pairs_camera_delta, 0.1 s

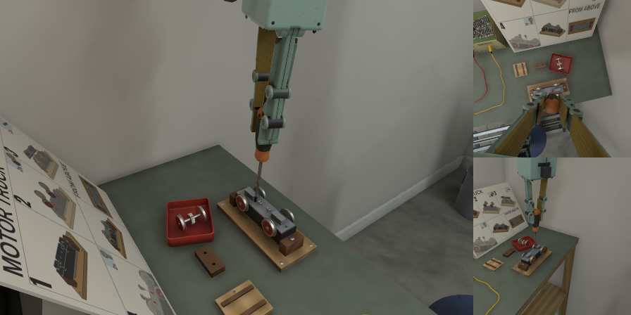R 48 -56 550, -7 84 54, -25 -54 80, 32. Camera 477, 0 -84 -54

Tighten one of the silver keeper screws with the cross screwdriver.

position x=-1 y=-5 z=+0 rotation rx=-0.1 ry=-11.9 rz=-8.4 grip=-32
